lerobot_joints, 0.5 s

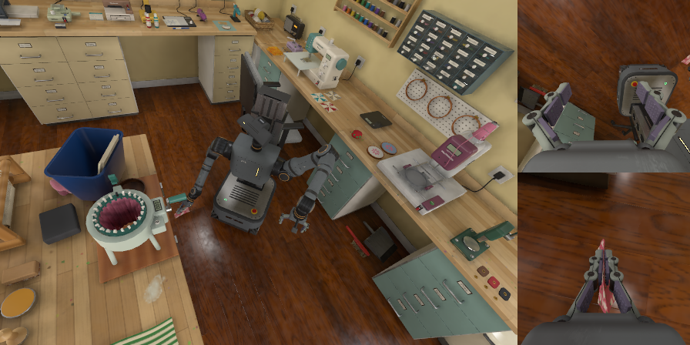R joints -35 22 84 -37 -23 -98, 291 -434 58, 56 -37 -74, -56 -83 0, 1. L joints 4 147 109 146 -79 10, 401 338 683, 0 0 -100, 0 -100 0, 106. Torso joints 179. Camera 1027 166 1756, -64 -7 -77, -32 93 18
{"right_j1.pos": -34.9, "right_j2.pos": 21.6, "right_j3.pos": 84.2, "right_j4.pos": -37.1, "right_j5.pos": -23.5, "right_j6.pos": -97.9, "right_grip.pos": 1, "left_j1.pos": 4.2, "left_j2.pos": 146.7, "left_j3.pos": 108.7, "left_j4.pos": 146.2, "left_j5.pos": -78.5, "left_j6.pos": 10.3, "left_grip.pos": 100, "t1.pos": 178.6}

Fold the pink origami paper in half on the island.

{"right_j1.pos": -41.3, "right_j2.pos": 27.2, "right_j3.pos": 96.5, "right_j4.pos": -29.0, "right_j5.pos": -30.3, "right_j6.pos": -100.6, "right_grip.pos": 0, "left_j1.pos": 4.2, "left_j2.pos": 146.7, "left_j3.pos": 108.7, "left_j4.pos": 146.1, "left_j5.pos": -78.5, "left_j6.pos": 10.3, "left_grip.pos": 100, "t1.pos": 178.7}
